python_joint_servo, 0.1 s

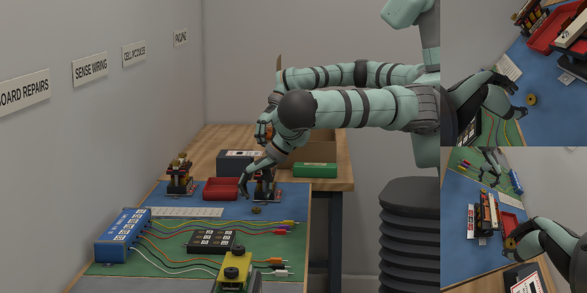R joints 89 57 -69 96 109 -62 14, 562 -77 136, -1 0 -100, 50 87 0, 17, tips 13 24 105, 20 55 105, 5 54 105. L joints 88 70 -89 126 70 -90 130, 495 207 54, 0 0 -100, -96 -26 0, 38, tips 13 -14 104, 20 -65 105, 6 -64 105. Torso joints 188. Base. Camera -158 1972 588, 39 -90 -21, -92 -39 -2
right.servo_j([1.548, 0.986, -1.208, 1.673, 1.906, -1.076, 0.247])
right.gripper.move(0.017)
right.move_thumb(0.013, 0.024, 0.105)
right.move_index(0.020, 0.055, 0.105)
right.move_middle(0.005, 0.054, 0.105)
left.servo_j([1.536, 1.219, -1.553, 2.208, 1.229, -1.578, 2.274])
left.gripper.move(0.038)
left.move_thumb(0.013, -0.014, 0.104)
left.move_index(0.020, -0.065, 0.105)
left.move_middle(0.006, -0.064, 0.105)
torso.move(0.188)
base.move(0.000, 0.000, 0.000)

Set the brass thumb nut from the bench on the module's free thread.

right.gripper.move(0.002)
right.move_thumb(0.015, 0.036, 0.102)
right.move_index(0.019, 0.048, 0.103)
right.move_middle(0.006, 0.049, 0.103)
left.servo_j([1.504, 1.171, -1.562, 2.168, 1.186, -1.572, 2.288])
left.gripper.move(0.036)
left.move_thumb(0.013, -0.015, 0.105)
left.move_index(0.020, -0.064, 0.106)
left.move_middle(0.005, -0.064, 0.105)
